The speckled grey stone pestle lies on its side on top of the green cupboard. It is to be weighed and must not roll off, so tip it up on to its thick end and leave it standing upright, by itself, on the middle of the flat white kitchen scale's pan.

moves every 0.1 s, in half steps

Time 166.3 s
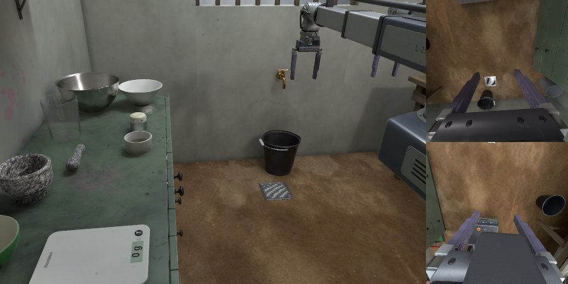C526 R673589585500600500599500513080e677526560 L589589574499600500401499487080e592526549

R501498498 L501498498500500500460
L490498493500496500460
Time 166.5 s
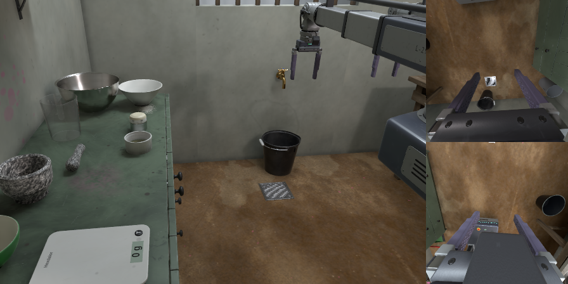C526 R674589585500600500599500513080e677526560 L589589574499600500401499487080e592526549

L473498486502488501460
L451498475504476501500
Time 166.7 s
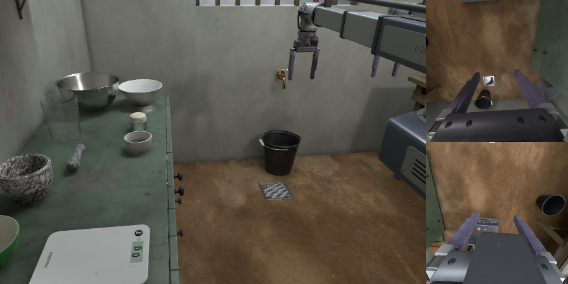C526 R674589585500600500599500513080e677526560 L585589572499600501402499481075e590526548

L432496468504468501500
L421496462504462501466
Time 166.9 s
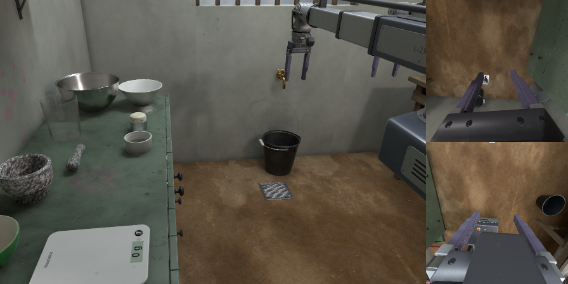C526 R673589585500600500599500513080e677526560 L577589569499600502405499469057e585526544

L418498461504460501500
L418496459504462501500
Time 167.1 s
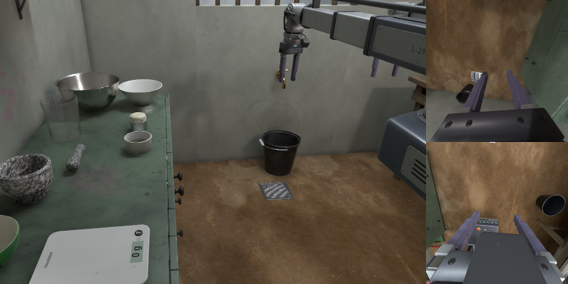C526 R673589585500600500599500513080e677526560 L569589565498600503411500455039e578526539

L418496459504462501500
L420496462506462502500
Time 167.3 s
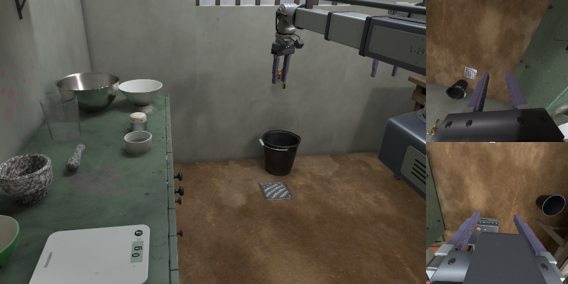C526 R673589585500600500599500513080e677526560 L560589561497600505417500444037e571526535

L420496462505460504500
L420496462503460503500
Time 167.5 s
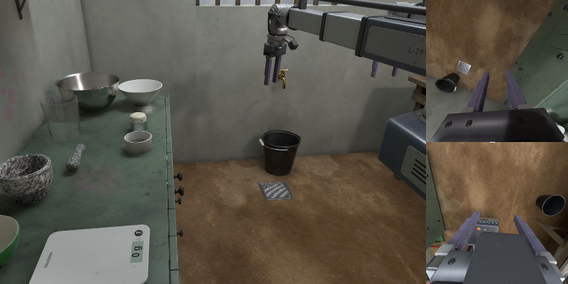C526 R673589585500600500599500513080e677526560 L552588557495600506427501432037e565526530

L420496462504462501500
L420496462504462501500
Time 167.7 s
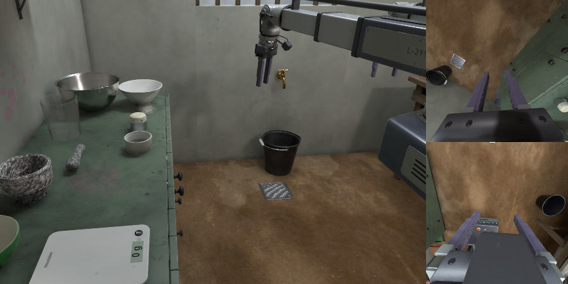C526 R673589585500600500599500513080e677526560 L543588553495600507437502423037e558526527

L420496460506462502500
L422496460506462502500
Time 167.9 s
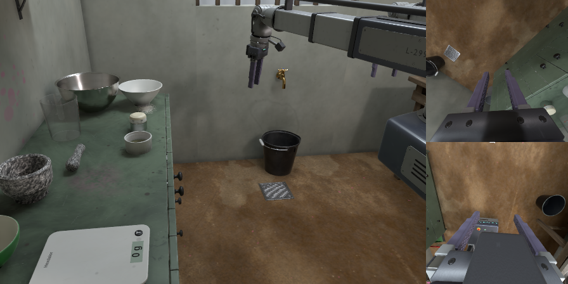C526 R673589585500600500599500513080e677526560 L535588549493599508448503415037e552526522

L420496460506460502500
L421496462504460501500
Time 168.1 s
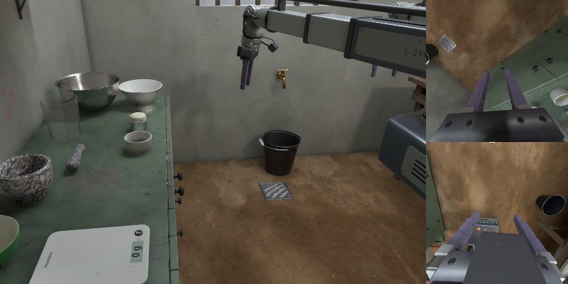C526 R673589585500600500599500513080e677526560 L526588545492599509461505408037e545526518

L420496462504462501500
L420496462506462502500
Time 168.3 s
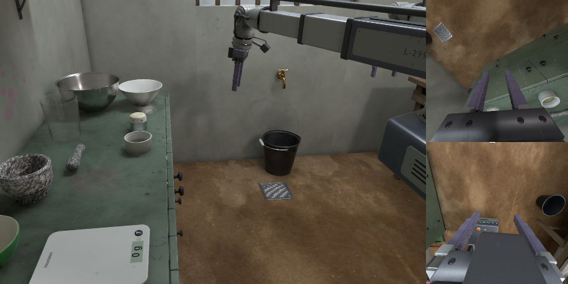C526 R673589585500600500599500513080e677526560 L518588541490599509474506404037e539526515

L418496461506462502500
L420496462506462502500
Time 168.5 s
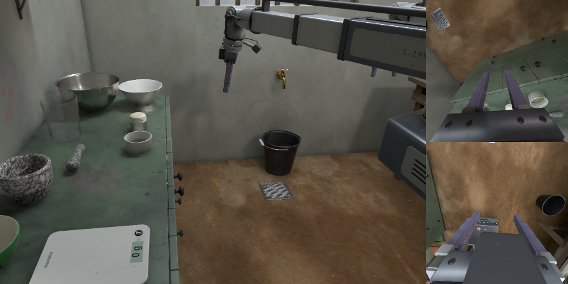C526 R673589585500600500599500513080e677526560 L509588537489599510488508401037e532526511

L420496460506462502500
L418496459506460502500
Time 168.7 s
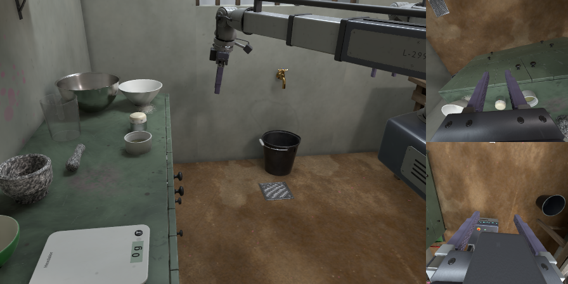C526 R673589585500600500599500513080e677526560 L501588533487599510502510401037e526526508

L418496459506460502500
L418496461506462502500
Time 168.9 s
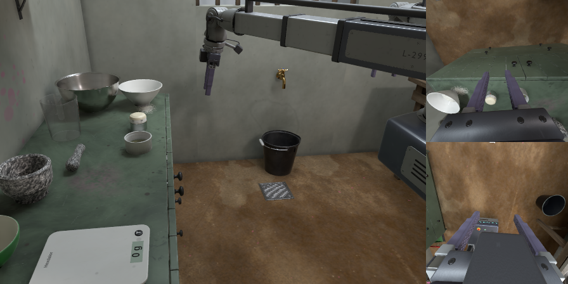C526 R673589585500600500599500513080e677526560 L492588529485598510516513402037e519526504

L418496459506462502500
L418496459508462502500
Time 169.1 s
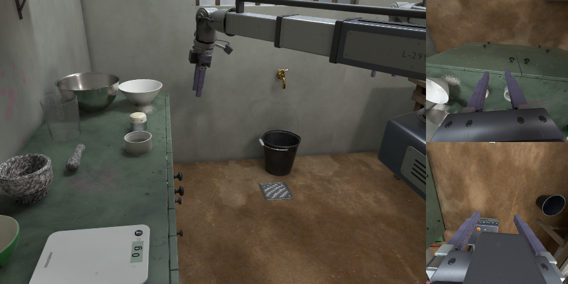C526 R673589585500600500599500513080e677526560 L483587525483598510529515406037e513526501

L416494459508462502500
L416494459508462502500
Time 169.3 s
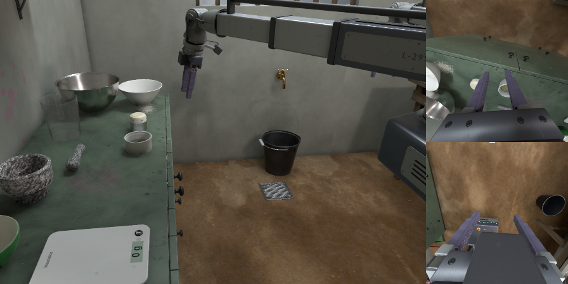C526 R673589585500600500599500513080e677526560 L475587521481598511542518411037e506526497

L414494458506462502500
L414494458506462502500
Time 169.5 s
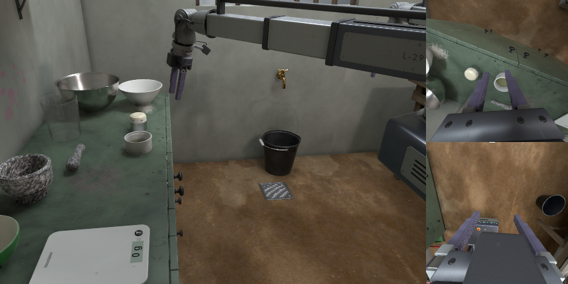C526 R673589585500600500599500513080e677526560 L465587516480597510554520418037e499526494

L414494460508462500500
L414494458508460500500
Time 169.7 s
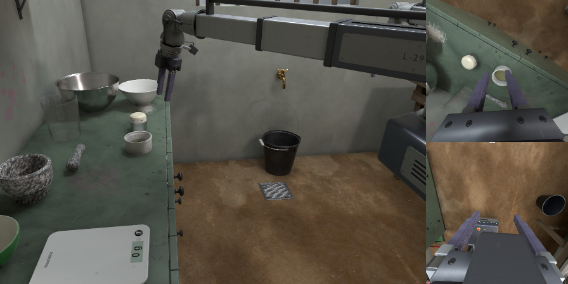C526 R673589585500600500599500513080e677526560 L456587512478597510565522427037e491526491

L414494458508462502500
L412492457508462502500
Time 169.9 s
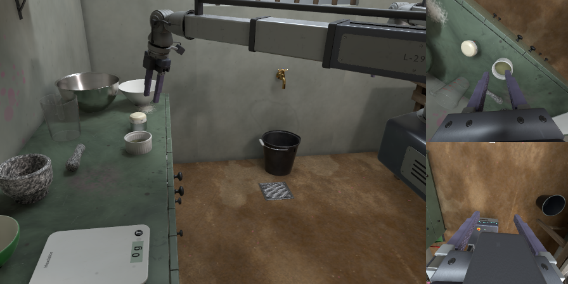C526 R673589585500600500599500513080e677526560 L447587508476597510574525437037e484526487

L413492456508462502500
L411492455510462503500
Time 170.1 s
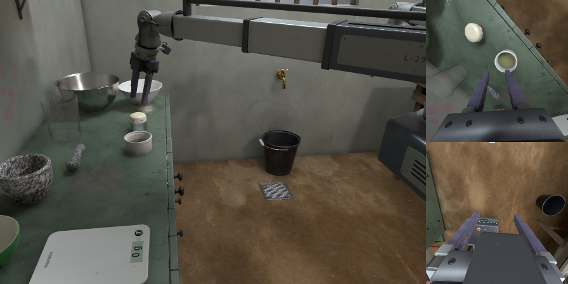C526 R673589585500600500599500513080e677526560 L438586503474596509582527449037e476526484

L411492455510462503500
L411492455510462503500
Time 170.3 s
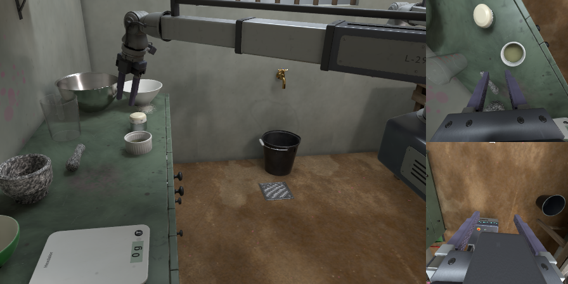C526 R673589585500600500599500513080e677526560 L428586498472596509588529462037e469526480

L409492456508462502500
L409492456510462503500
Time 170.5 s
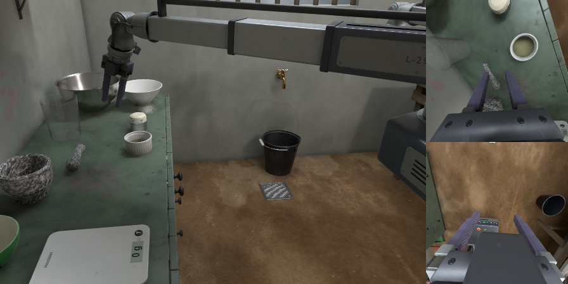C526 R673589585500600500599500513080e677526560 L418586494470595508592531475037e461526477

L409492454510462503500
L408492452510462503500
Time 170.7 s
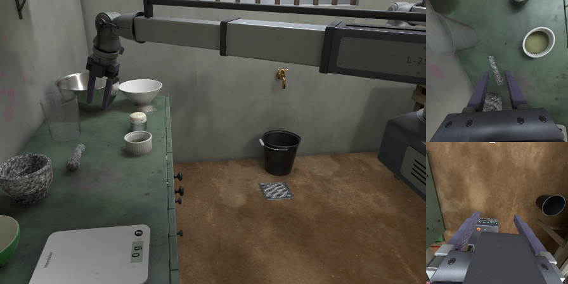C526 R673589585500600500599500513080e677526560 L409585489468595507594532490037e453526474

L405492453510464503500
L420492460510470503500
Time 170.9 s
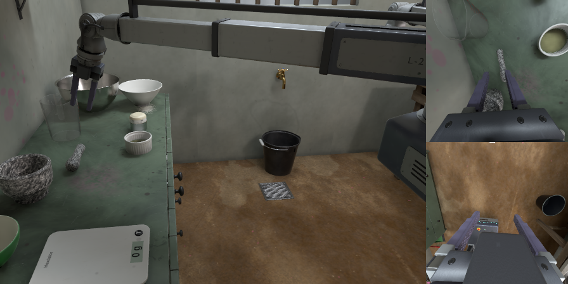C526 R673589585500600500599500513080e677526560 L399585484467594506594533503037e444526470

L444492471508478502500
L469492485503486503500
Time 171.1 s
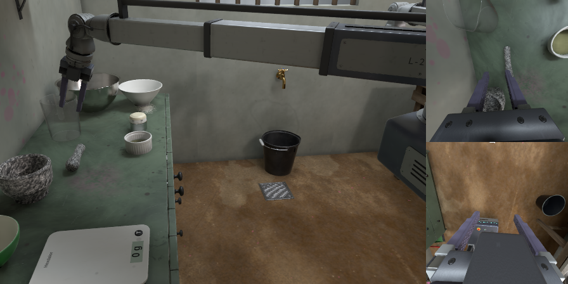C526 R673589585500600500599500513080e677526560 L393585482466594506594534510037e439526468

hold
hold
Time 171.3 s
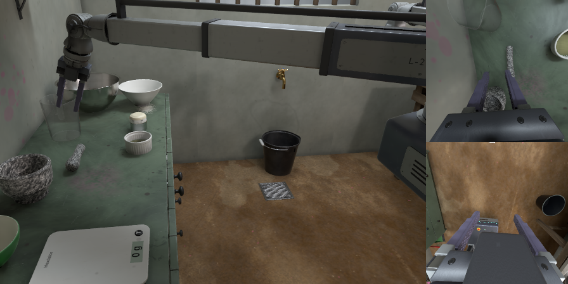C526 R673589585500600500599500513080e677526560 L393585482465593506593534512037e438526468

hold
R502502499 L502500499
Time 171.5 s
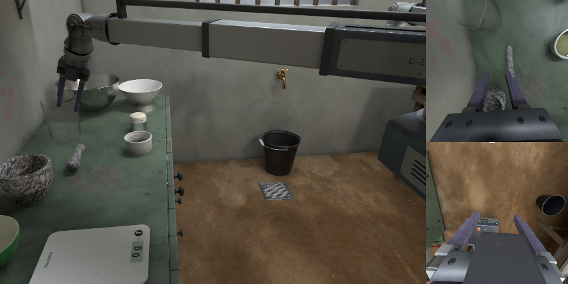C526 R673589585500600500599500513080e677526560 L393585482465593506593535512037e438526468

R502512499e500514500 L502510499e498514499
R502528501e500530500 L502526499e498530499
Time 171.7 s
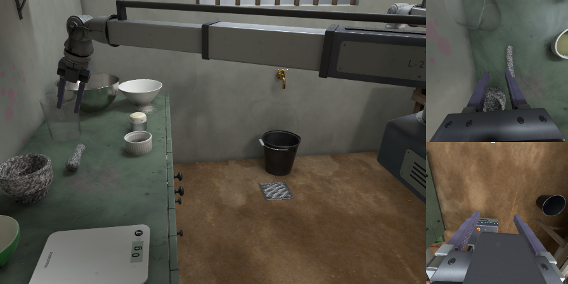C526 R673590585500600500599500513080e677527560 L393587482465593506593534512037e438527468

R502544501e500540500 L502542499e496540499
R502554499e500546500 L502554499e492546500
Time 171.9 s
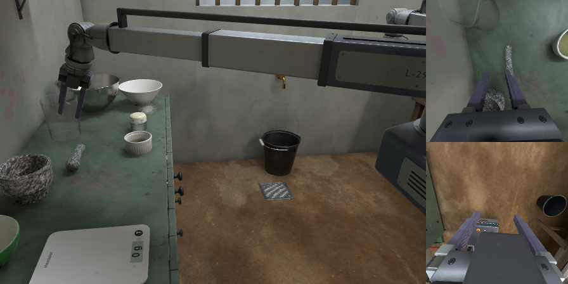C526 R673595585500600500599500513080e677531560 L393592481465594506593534512037e438531468

R502558499e501546498 L502556501e491546502
R502556499e500546500 L502552501e496546501
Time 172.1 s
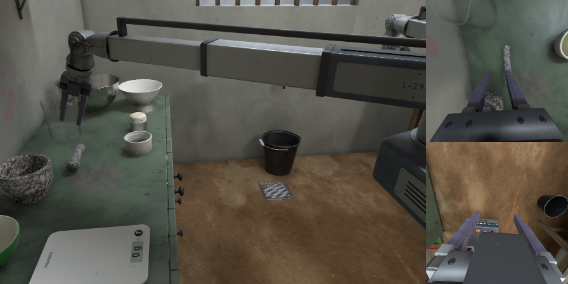C526 R673600585500600500599500513080e677536560 L393597482466594506594533511037e437536468

R502556501e500546500 L502552499e498546499
R502558499e500546500 L502554499e498546499
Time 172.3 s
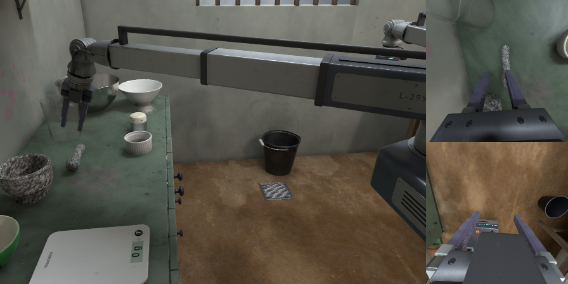C526 R673605585500600500599500513080e677541560 L393602482466594505594533511037e437541468

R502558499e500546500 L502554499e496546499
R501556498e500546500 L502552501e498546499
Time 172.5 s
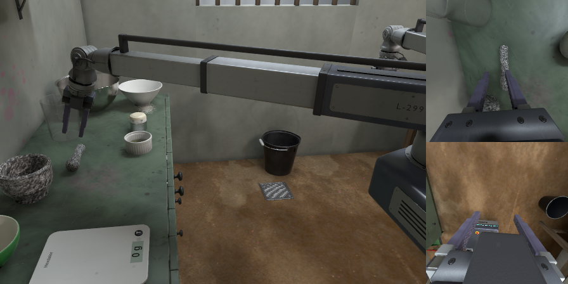C526 R673610585500600500599500513080e677546560 L393607482467594506594533511037e437546468

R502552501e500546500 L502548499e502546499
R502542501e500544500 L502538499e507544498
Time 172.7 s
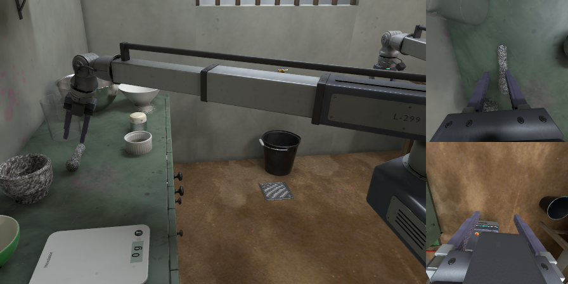C526 R673615585500600500599500513080e677551560 L393612482466594506594533511037e437551468

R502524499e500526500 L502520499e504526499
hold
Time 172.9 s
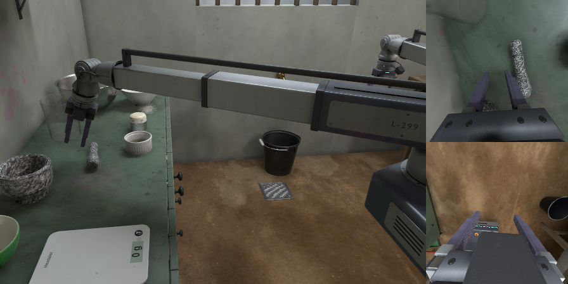C526 R673618585500600500599500513080e677555560 L393614482465593506593534512037e438555468

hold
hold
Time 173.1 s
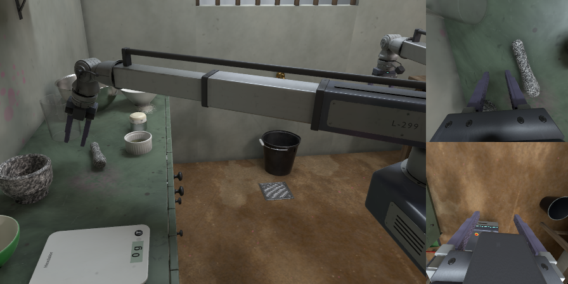C526 R673617585500600500599500513080e677555560 L393614481465593506593534512037e438555468

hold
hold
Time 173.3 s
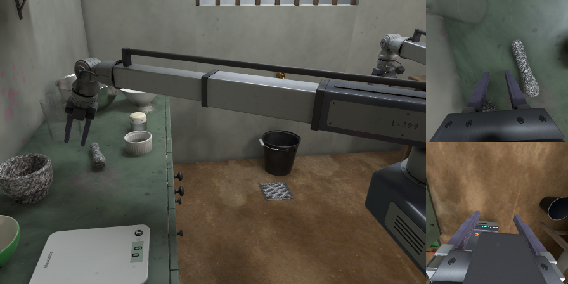C526 R673617585500600500599500513080e677555560 L393614482465593506593534512037e438555468

hold
hold
L510500503501494496500
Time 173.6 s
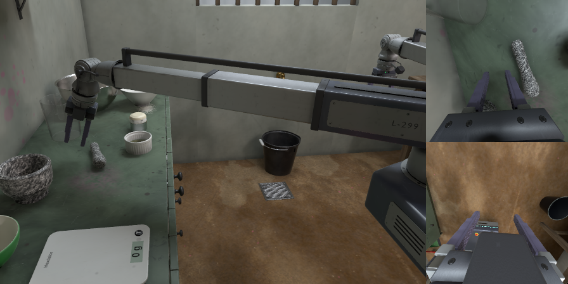C526 R673617585500600500599500513080e677555560 L393614481465594506593534512037e438555468

L522502504502488492500
L535504508501480488500
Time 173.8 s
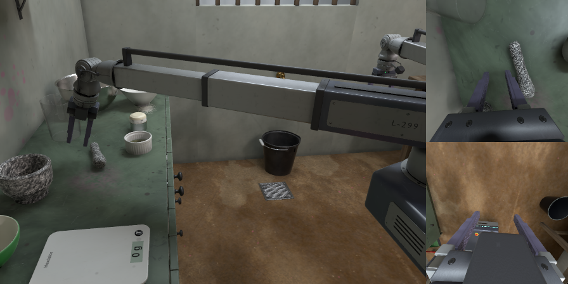C526 R673617585500600500599500513080e677555560 L395614482468595505594531517037e438555469

L545506509502474486500
L549506512503470484500
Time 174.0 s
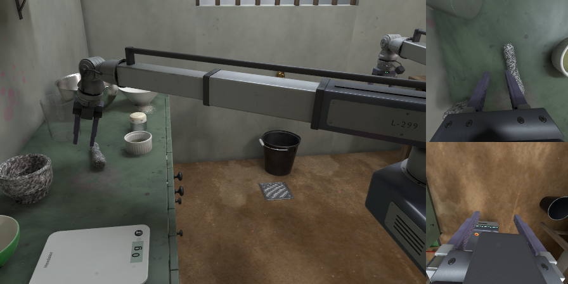C526 R673617585500600500599500513080e677555560 L400615483473596502593525527037e439555471

L547506512501470484500
L537502509500476487500
